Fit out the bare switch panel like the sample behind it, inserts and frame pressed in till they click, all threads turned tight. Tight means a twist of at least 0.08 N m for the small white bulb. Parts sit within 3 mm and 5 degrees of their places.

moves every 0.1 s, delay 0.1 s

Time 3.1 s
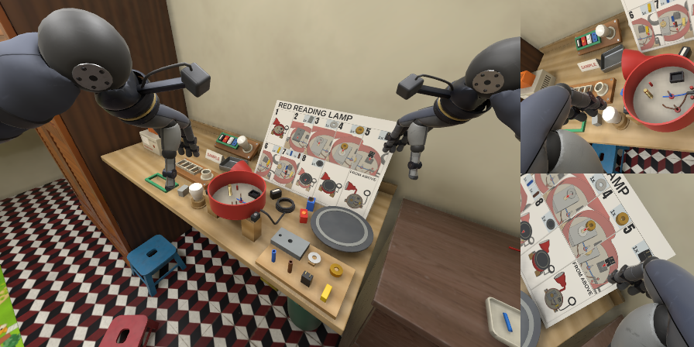C533 R579555354500600500508500600096t515488623i521606624m504606625r487607622l472604602e623553280 L463550338500600500492500400096t515512623i521394624m504394625r487393622l472396602e389532293 E505533

hold
R500499500 L500499500
R500495500e500495500 L500495500e500495500
R500490500e500490500 L500490500e500490500
R500486499e500486500 L500486499e500486500
R500483499e500483500 L500483499e500483500
R500479500e500480500 L500479500e500480500
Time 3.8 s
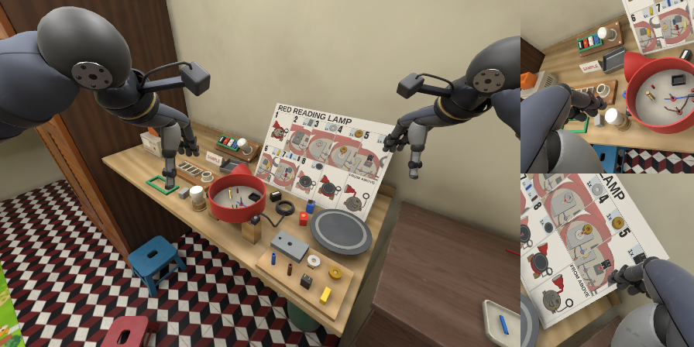C533 R579555354500600500508500600096t515488623i521606624m504606625r487607622l472604602e622551280 L463550338500600500492500400096t515512623i521394624m504394625r487393622l472396602e389531293 E505533

R500475500e499477501 L500475500e501478500
R500477500e499479501 L500477500e501479500
R500480500e500481501 L500480500e500481500
R500481500e500481500 L500481500e500481500
R500482500e500481500 L500482500e500482500
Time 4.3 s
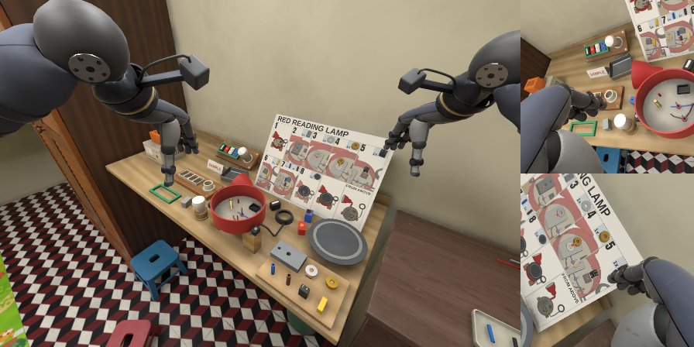C533 R579554354500600500508500600096t515488623i521606624m504606625r487607622l472604602e622551281 L463548338500600500492500400096t515512623i521394624m504394625r487393622l472396602e389530293 E505533

R500482500e500482500 L500483499e500483500
R500482500e500483500 L500482499e500483500
R500482499e500483500 L500482500e500482500
R500482499e500482500 L500482500e500482500
R500482500e500482500 L500482500e500482500
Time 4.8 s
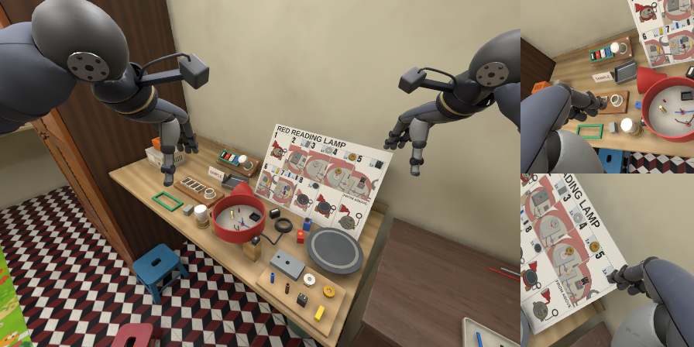C533 R579553354500600500508500600096t515488623i521606624m504606625r487607622l472604602e622551281 L463548338500600500492500400096t515512623i521394624m504394625r487393622l472396602e389530293 E505533

R500483500e500482500 L500483500e500483500
R500483500e500483500 L500483500e500483500
R500483500e500483500 L500484500e500483500
R500483500e500483500 L500483500e500482500
R500482500e500482500 L500482500e500482500
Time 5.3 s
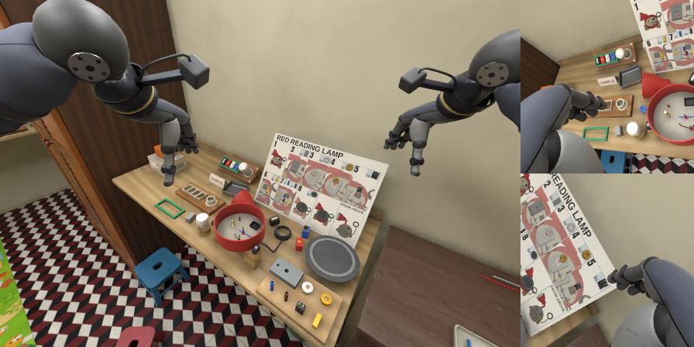C533 R579553354500600500508500600096t515488623i521606624m504606625r487607622l472604602e622551281 L463548338500600500492500400096t515512623i521394624m504394625r487393622l472396602e389531293 E505533

R500482500e500482500 L500482499e500482500
R499482500e500482500 L500482499e500482500
R499481499e500481500 L500481500e500482500
R500481499e500482500 L500481500e500482500
R501483500e500483500 L500483500e500482500
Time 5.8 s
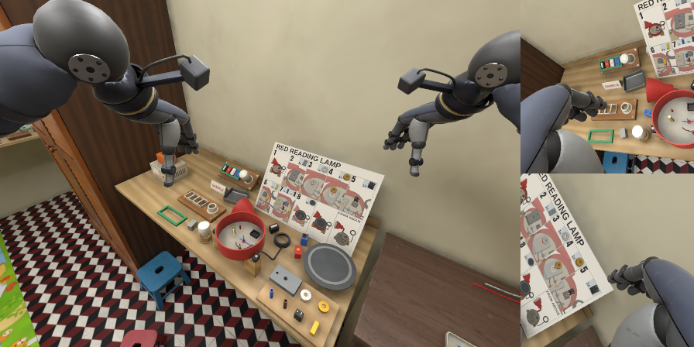C533 R579553354500600500508500600096t515488623i521606624m504606625r487607622l472604602e622550281 L463548338500600500492500400096t515512623i521394624m504394625r487393622l472396602e389530293 E505533

R500483500e500482500 L500483500e499482500
R500480500e500480500 L500480500e500480500
R500480500e500480500 L500479500e500480500
R500481500e500481500 L500481499e500481500
R500481500e500481500 L500482499e500482500
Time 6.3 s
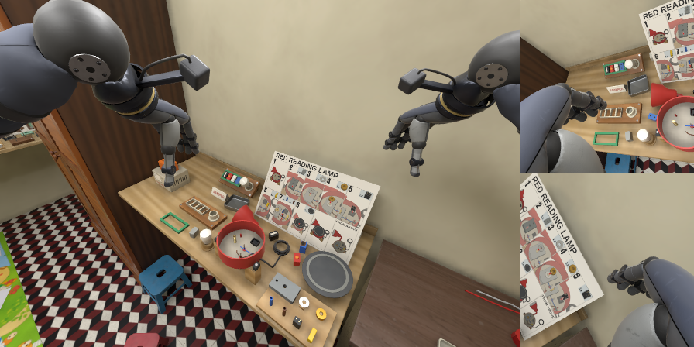C533 R579554354500600500508500600096t515488623i521606624m504606625r487607622l472604602e622551281 L463548338500600500492500400096t515512623i521394624m504394625r487393622l472396602e389530293 E505533

R500482500e500482500 L500482500e500482500
R500485500e501484499 L500485500e499483500
R500490499e502487498 L500489500e498486500
R500494499e501492498 L499494500e499492500
R500498500
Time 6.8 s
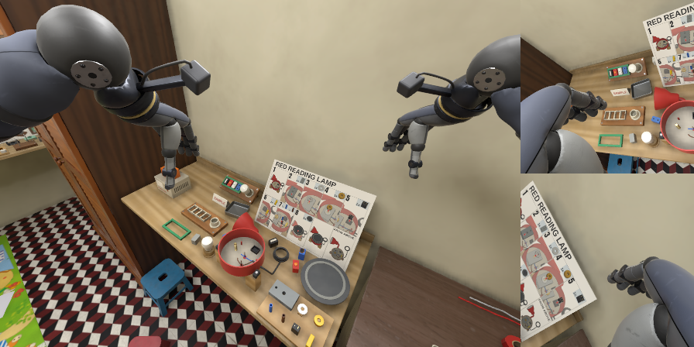C533 R579556354500600500508500600096t515488623i521606624m504606625r487607622l472604602e623553280 L463550338500600500492500400096t515512623i521394624m504394625r487393622l472396602e389532293 E505533

L500500500
hold
hold
hold
B501500503
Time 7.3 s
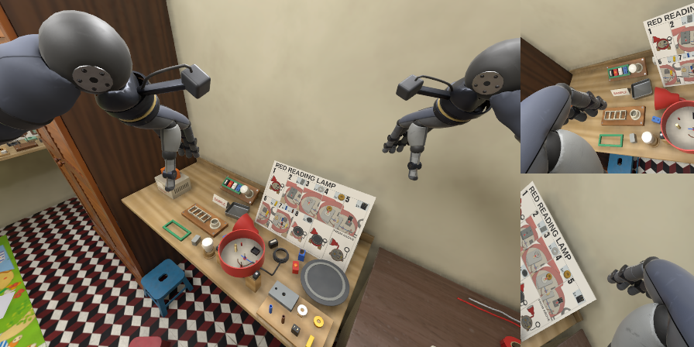C533 R579556354500600500508500600096t515488623i521606624m504606625r487607622l472604602e623553280 L463551338500600500492500400096t515512623i521394624m504394625r487393622l472396602e388532293 E505533

B504500513
B508500528
R498500502 L498500502 B512500543
R496501503 B516501555
R496500503 L496501502 B518501564
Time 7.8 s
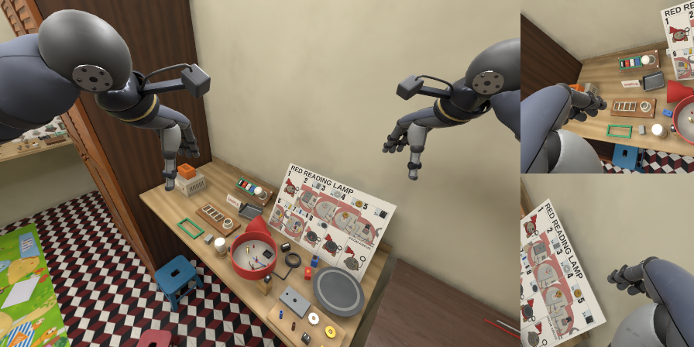C533 R579556354499600500508500600096t515488623i521606624m504606625r487607622l472604602e622553281 L463550338500600500492500400096t515512623i521394624m504394625r487393622l472396602e388532294 E505533

B520501569
B520501570
B520501569
B518501563
B516501555
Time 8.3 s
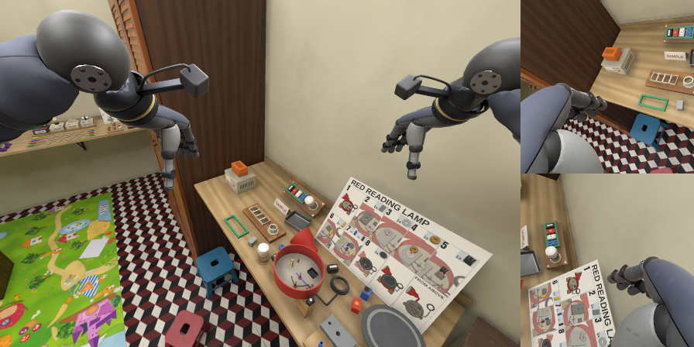C533 R579556354500600500508500600096t515488623i521606624m504606625r487607622l472604602e622553281 L463551338500600500492500400096t515512623i521394624m504394625r487393622l472396602e388533293 E505533

B513501543
L501499498 B509500529
R502499497 B504500514
R504499496 L504498498 B505500507
B514500510
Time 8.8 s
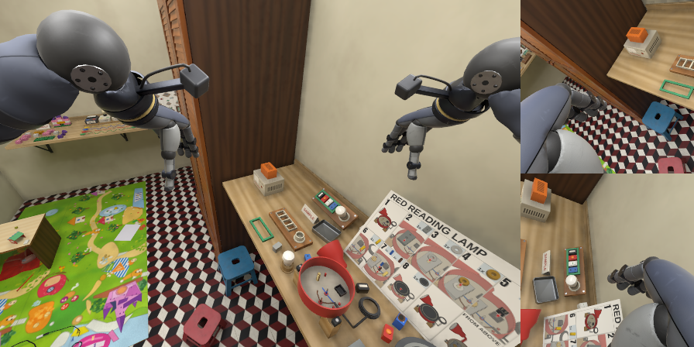C533 R579555354500600500508500600096t515488623i521606624m504606625r487607622l472604602e623553281 L463550338500600500492500400096t515512623i521394624m504394625r487393622l472396602e389533294 E505533

L501500501 B527501520
R497503507 B539501531
L496504509 B549502538
B556502544
B560503547
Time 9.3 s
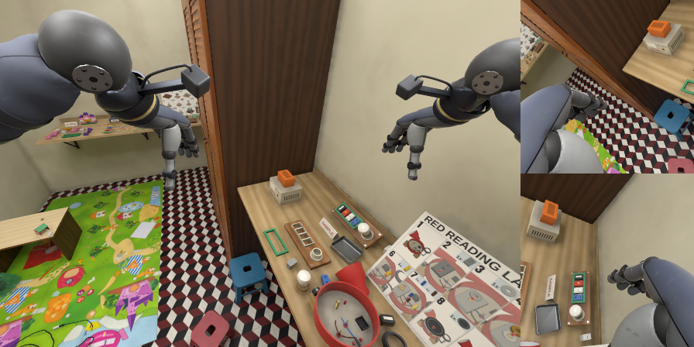C533 R579556354500600500508500600096t515488623i521606624m504606625r487607622l472604602e622553280 L463551338500600500492500400096t515512623i521394624m504394625r487393622l472396602e388532293 E505533

R500499499 B561503548
L499499498 B560503546
B555502541
B547502536
B537501530
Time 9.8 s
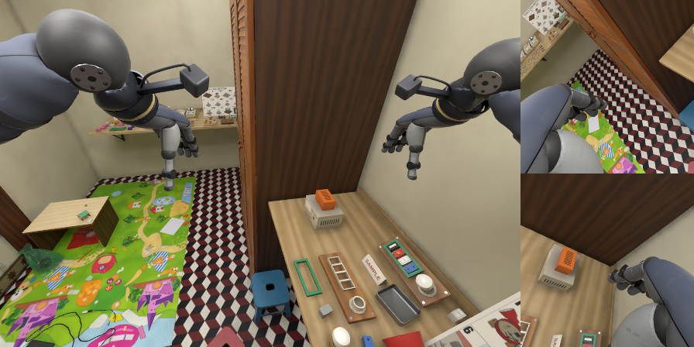C533 R579556354500600499508501600096t515488623i521606624m504606625r487607622l472604602e622553279 L463551337500600499492499400096t515512623i521394624m504394625r487393622l472396602e388532292 E505533

R500497494 B526501520
L501497494 B513501510
R502497494
L502498495
hold
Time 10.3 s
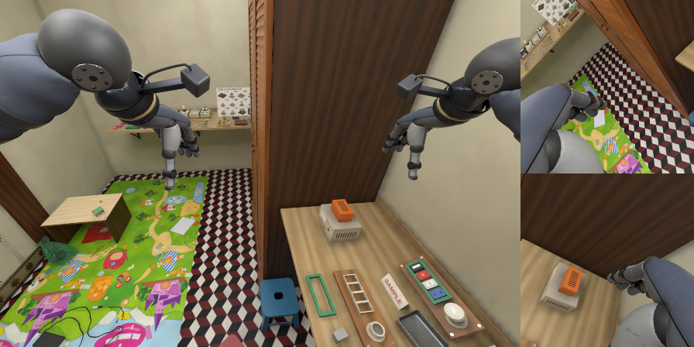C533 R579556354500600500508500600096t515488623i521606624m504606625r487607622l472604602e622553281 L463550338500600500492500400096t515512623i521394624m504394625r487393622l472396602e388532294 E505533

hold
hold
hold
R500500499
hold
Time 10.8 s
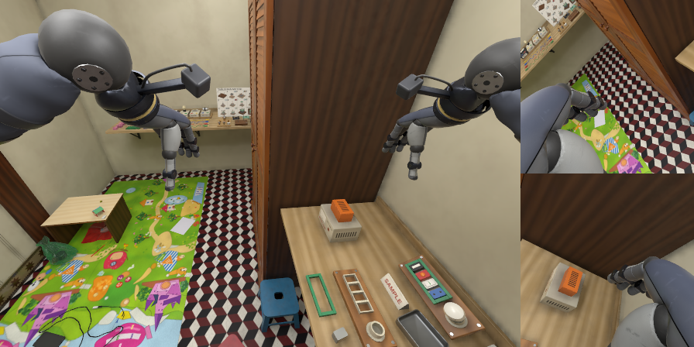C533 R579556354500600500508500600096t515488623i521606624m504606625r487607622l472604602e623553280 L463550338500600500492500400096t515512623i521394624m504394625r487393622l472396602e389532293 E505533

hold
B500500500
E490505
E466517
E433534
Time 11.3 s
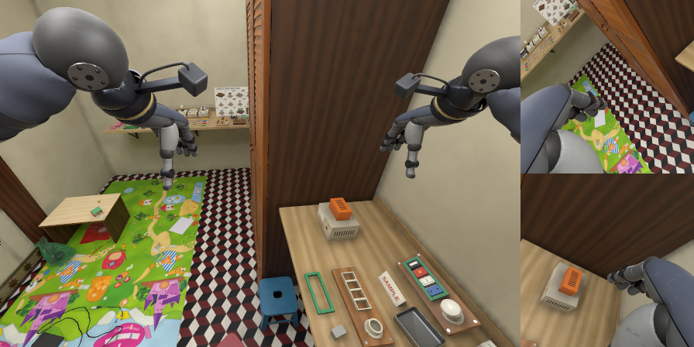C534 R573555357500600500503500600096t515488623i521606624m504606625r487607622l472604602e620552286 L458550336500600500497500400096t515512623i521394624m504394625r487393622l472396602e386532288 E502535

E402549
E385557
E386557
E404548
E437531
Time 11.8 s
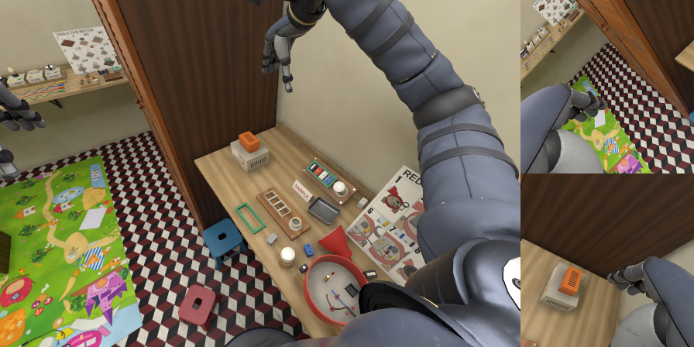C550 R495550380500600500450500587096t515488623i521606624m504606625r487607622l472604602e572547344 L408545301500600500550500413096t515512623i521394624m504394625r487393622l472396602e372527222 E470551

hold
hold
hold
hold
hold
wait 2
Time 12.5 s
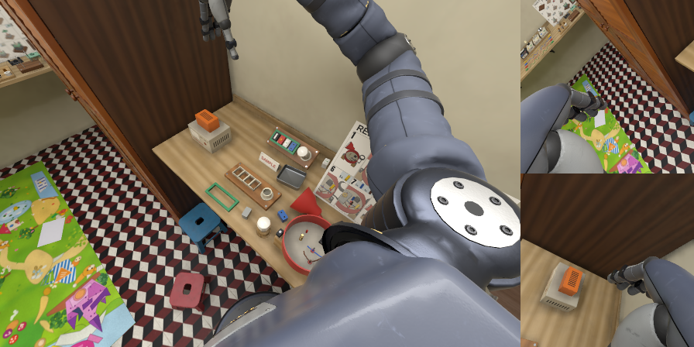C553 R478549379500600500441500581096t515488623i521606624m504606625r487607622l472604602e559546352 L401544291500600500559500420096t515512623i521394624m504394625r487393622l472396602e374526209 E464554

hold
Ri501500500m501500500r500484501l500495502
Ri502500500r500456492l502471507
Ri502500500m502500500r502439465l506443491
Rr503455448l507443463
Rl504470455
Rl500494469
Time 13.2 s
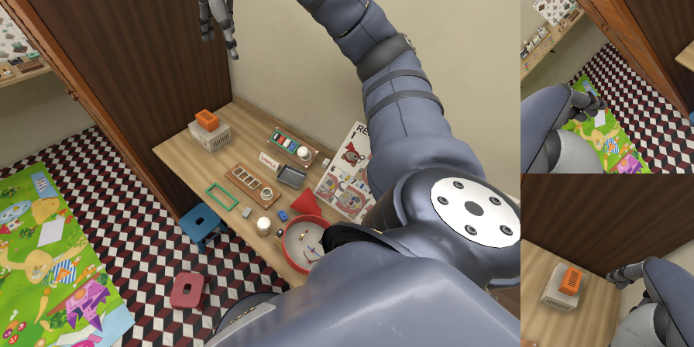C553 R478549379500600500441500581096t515488623i523606624m506606625r490540578l479539581e559546352 L401544291500600500559500420096t515512623i521394624m504394625r487393622l472396602e374526209 E464554

Rl500500491
R501501500t500502501i500496501m500498500r500501496l501500496
R507508501500502499500t500511501i500486501m500489500
R516518503501505499500t500511501i500486501m500488500
R528531505502508498500t500513500i501489500m500488500r500500499
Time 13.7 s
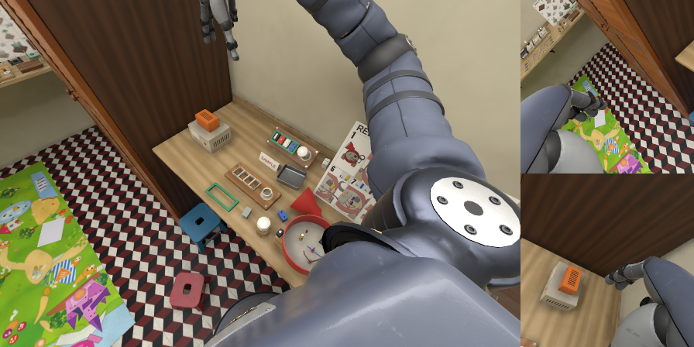C553 R480551379501600500442500582087t515495624i523595626m506599625r490541567l479539560e563548351 L401544291500600500559500420096t515512623i521394624m504394625r487393622l472396602e374526209 E464554

R537541506502510497500t500512500i501489500m500488500
R542546507502511497500t500513500i500490500m500488500
R543548508501512496500t500507500i500496500m500495500
R543549507501513496500t500505500i500498500m500495500
R542549507502512496500t500506500i500496500r500500499l500500499
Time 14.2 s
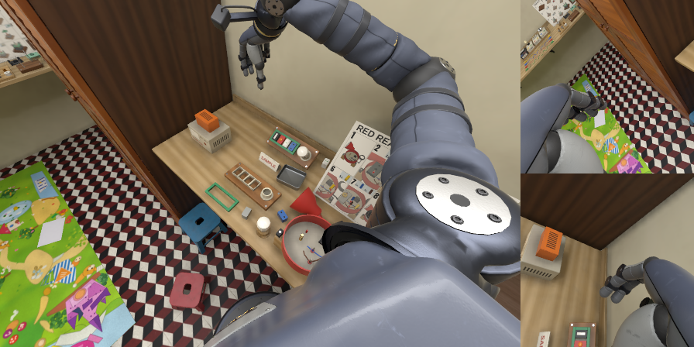C553 R501575383507600503461500592056t515511624i524582626m506584625r490540566l479539560e584555342 L401543291500600500559500420096t515512623i521394624m504394625r487393622l472396602e373526208 E464554

R542549508502512496500t500501500i500499500m500498500r499500500
R543548508501512496500m500499500r499500500
R543548508500512496500r500500501
R542549508501512496500r501500500
R542549508501513495500
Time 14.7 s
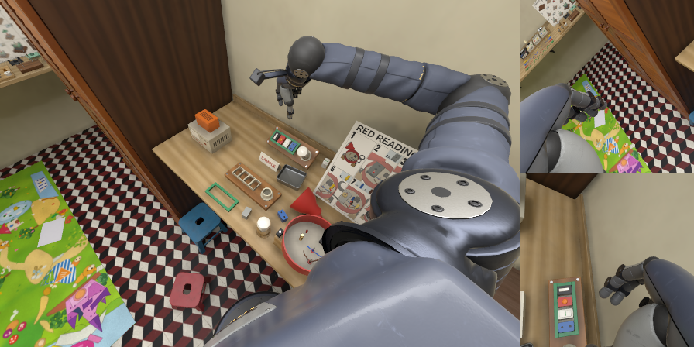C553 R525602388515599502483500598053t515513624i524580626m506581625r490540566l479539559e599555331 L401544291500600500559500420096t515512623i521394624m504394625r487393622l472396602e374526208 E464554

R542549508500513495500
R542549508500512496500l500500501
R542549508500512496500
R542548508500512496500
R539547507500512496500
